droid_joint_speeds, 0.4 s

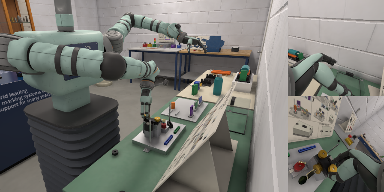R joints 93 -9 -87 72 144 -147 -124, 318 115 107, 0 1 -100, 23 -97 -1, 19, tips 13 23 104, 20 54 105, 6 54 105. L joints 75 130 -88 112 -45 22 -158, 408 513 340, 49 -59 -64, -77 -64 0, 81, tips 13 9 104, 18 -86 105, 4 -88 105. Torso joints 315. Base. Camera 682 -500 469, -49 80 -36, 86 52 -2

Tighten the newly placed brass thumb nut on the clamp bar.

[-0.11, -0.06, 0.16, -0.71, 0.65, 0.07, 1.17, 0.95, 0.000, 0.006, -0.002, 0.000, 0.000, 0.000, 0.000, 0.000, 0.000, 0.00, 0.00, 0.00, 0.00, 0.00, 0.00, 0.00, 0.00, 0.000, 0.000, 0.000, 0.000, 0.000, 0.000, 0.000, 0.000, 0.000, 0.000, 0.000, 0.000, 0.000]
